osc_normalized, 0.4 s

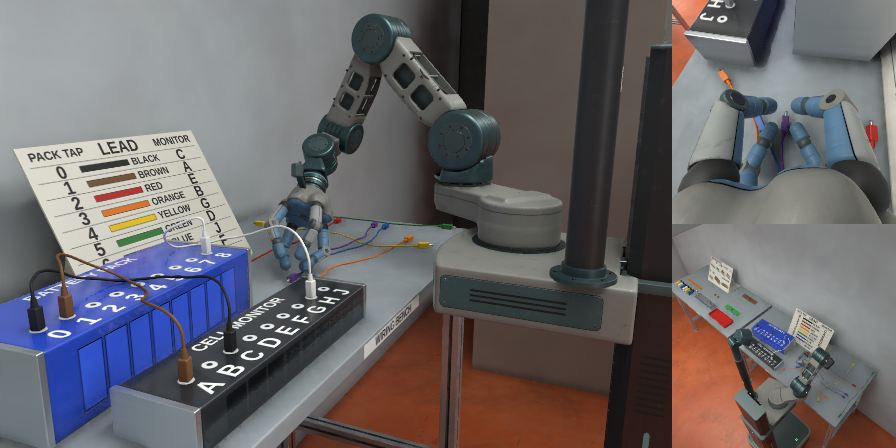R 444 124 45, -18 74 -65, 78 -29 -55, 32, tips 0 -26 156, 26 0 156, 0 25 156, -25 0 156. Base. Camera -119 1043 360, 45 -87 -23, -89 -46 -1

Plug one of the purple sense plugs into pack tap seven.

[-0.005, 0.002, -0.050, 0.000, 0.000, -0.016, 0.70, 0.000, -0.018, 0.012, 0.021, 0.000, 0.014, 0.000, 0.022, 0.014, -0.019, 0.000, 0.014, 0.000, 0.000, 0.000]
